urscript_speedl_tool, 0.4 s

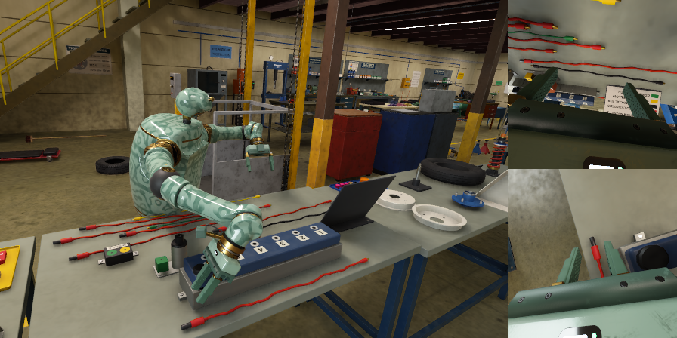R -105 526 616, -52 82 -24, -42 1 91, 40. L 61 455 1414, 20 82 -54, 94 0 34, 110. Base. Camera 627, 2 31 95, 100 -6 0

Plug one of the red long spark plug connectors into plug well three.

speedl(in_tool([-0.010, -0.003, 0.014, 0.00, 0.00, 0.00]), a=5) # right
rq_move(163) # right
speedl(in_tool([0.000, 0.000, 0.000, 0.00, 0.00, 0.00]), a=5) # left
rq_move(0) # left
set_base([0.000, 0.000, 0.000])
